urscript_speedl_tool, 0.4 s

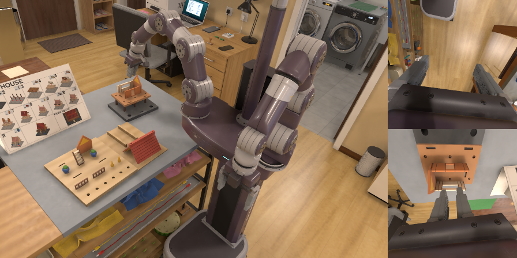R -247 795 1413, -22 96 15, -56 0 -83, 20. L 206 715 581, -1 100 0, 73 0 -68, 94. Base. Camera 1013, 7 63 78, 99 -11 0

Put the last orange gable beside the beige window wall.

speedl(in_tool([0.052, 0.205, 0.015, -0.20, 0.00, -0.70]), a=5) # right
rq_move(200) # right
speedl(in_tool([-0.001, -0.001, 0.000, 0.00, 0.00, 0.00]), a=5) # left
rq_move(0) # left
set_base([0.000, 0.000, 0.000])
